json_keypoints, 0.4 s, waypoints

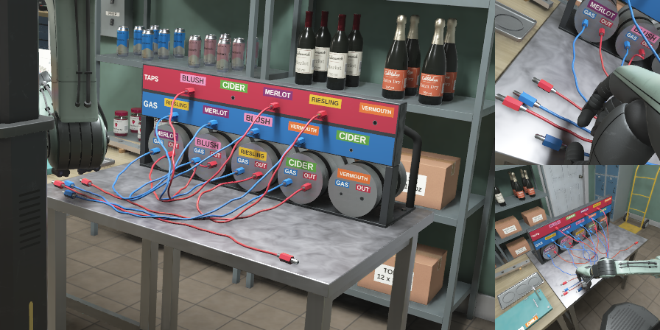R 343 249 59, 0 16 -99, 99 -17 -2, 12, tips 22 34 129, 23 78 130, 8 52 90, -13 48 80. Base. Camera -860 -985 558, 82 51 -25, 54 -84 7
{"arm": {"points": [342.5, 229.7, 177.9, 327.2, 251.5, 59.8, 358.7, 246.1, 59.1], "thumb": [22.1, 34.2, 129.0], "index": [23.2, 78.3, 130.5], "middle": [8.3, 52.3, 89.7], "ring": [-13.3, 48.3, 79.9]}, "base": [0.0, 0.0, 0.000]}

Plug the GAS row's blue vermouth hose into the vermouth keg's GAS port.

{"arm": {"points": [334.8, 231.0, 150.5, 321.8, 255.6, 32.6, 353.6, 251.8, 32.7], "thumb": [22.8, 34.0, 128.5], "index": [23.0, 78.2, 130.5], "middle": [8.3, 52.3, 89.8], "ring": [-13.3, 48.3, 80.0]}}
